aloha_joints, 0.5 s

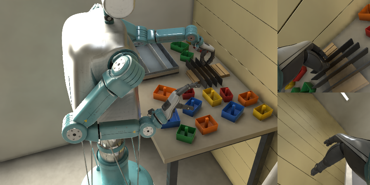R joints -47 -2 12 139 -6 35 17, 307 -269 292, 99 0 -10, 10 0 99, 96, tips 15 -12 123, 21 106 124, 4 106 125. L joints 50 20 -39 70 22 -66 30, 633 202 92, 0 0 -100, -100 -1 0, 14, tips 15 -32 124, 21 -62 125, 5 -61 126. Torso joints 357. Base. Camera -184 -1142 1107, 23 75 -62, 95 -31 -3
[0.873, 0.345, -0.683, 1.229, 0.387, -1.153, 0.521, 0.15, 0.015, -0.032, 0.124, 0.021, -0.062, 0.125, 0.005, -0.061, 0.126, -0.824, -0.038, 0.211, 2.429, -0.112, 0.611, 0.298, 1.00, 0.015, -0.012, 0.123, 0.021, 0.106, 0.124, 0.004, 0.106, 0.125, 0.357, 0.000, 0.000, 0.000]

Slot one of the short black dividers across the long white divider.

[0.845, 0.306, -0.695, 1.112, 0.355, -1.033, 0.514, 0.04, 0.015, -0.037, 0.124, 0.021, -0.056, 0.126, 0.005, -0.055, 0.126, -0.824, -0.038, 0.211, 2.429, -0.112, 0.611, 0.298, 1.00, 0.015, -0.012, 0.123, 0.021, 0.106, 0.124, 0.004, 0.106, 0.125, 0.357, 0.000, 0.000, 0.000]
